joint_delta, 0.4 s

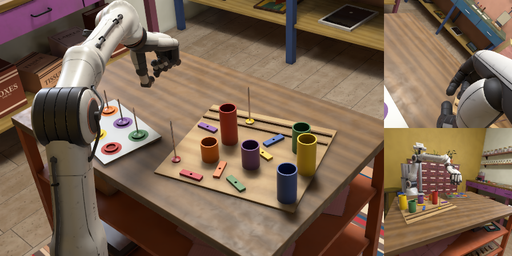R joints -29 15 83 -34 54 15, 669 298 154, 7 0 -100, 99 15 7, 3, tips 24 49 154, 25 85 156, 9 61 105, -14 57 94, -30 55 85. Torso joints 351. Base. Camera -312 -599 902, 64 51 -57, 57 -82 -10

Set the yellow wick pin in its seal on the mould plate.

R606508490585467388499t500500499i501500500m500500500l500500499 B500500500
